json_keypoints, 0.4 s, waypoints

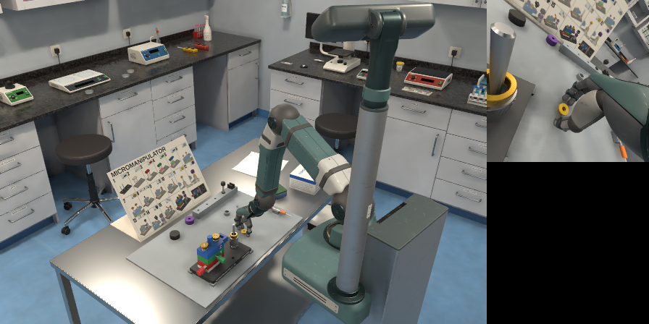R 571 -69 25, 0 0 -100, 99 -16 0, 38, tips 15 20 124, 24 74 125, 6 73 125. Base. Camera -471 875 1125, 65 -58 -49, -67 -74 0
{"arm": {"points": [571.7, -69.2, 145.3, 542.5, -64.6, 25.3, 600.1, -74.1, 25.2], "thumb": [15.5, 20.1, 124.4], "index": [23.7, 73.8, 125.4], "middle": [5.9, 73.1, 125.4]}, "base": [0.0, 0.0, 0.000]}

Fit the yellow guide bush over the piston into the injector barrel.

{"arm": {"points": [571.6, -69.7, 145.2, 548.1, -66.1, 25.3, 594.6, -73.7, 25.2], "thumb": [15.5, 26.1, 124.4], "index": [23.7, 68.8, 125.4], "middle": [6.9, 68.1, 125.4]}, "base": [0.1, 0.0, 0.000]}
